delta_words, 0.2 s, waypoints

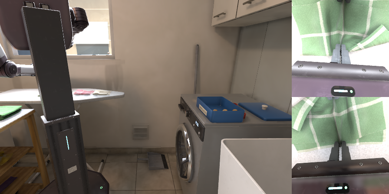R -792 364 1359, 1 99 -17, -100 0 -4, 6. L -782 363 1245, -1 98 18, 100 0 7, 2. Base. Camera 407, 0 30 95, 100 0 0

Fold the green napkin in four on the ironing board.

R right 3 down 5 tipaway 0 open 1 L right 1 down 5 near 1 tipaway 0 close 2
